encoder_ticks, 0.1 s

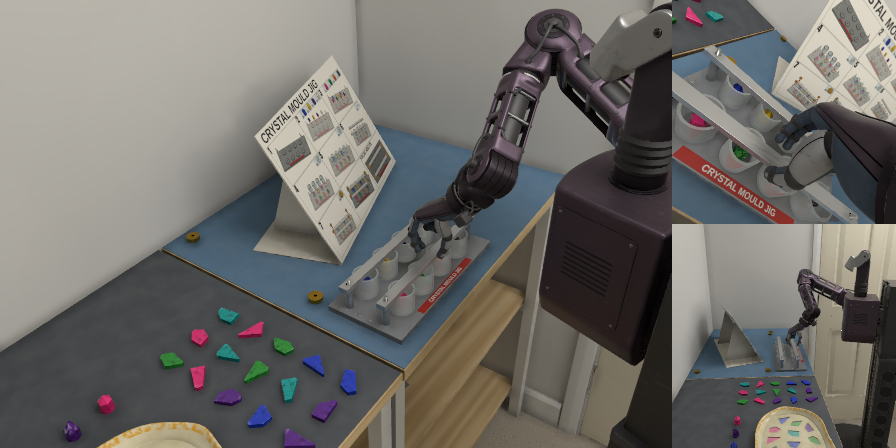R joints 116 14 -119 138 52 -69 119, 367 41 78, -1 3 -100, 96 28 0, 29, tips 13 19 104, 20 60 106, 6 59 105, -8 34 54, -18 33 49. Torso joints 614. Base. Camera -277 675 759, 68 -46 -57, -59 -80 -6
3368,2206,695,3614,2645,1268,3408,29,13,19,104,20,60,106,6,59,105,-8,34,54,-18,33,49,614,0,0,2048

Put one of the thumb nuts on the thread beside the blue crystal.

3413,2221,718,3616,2704,1286,3379,29,13,19,105,19,60,105,6,60,105,-8,34,55,-17,32,49,615,0,0,2048
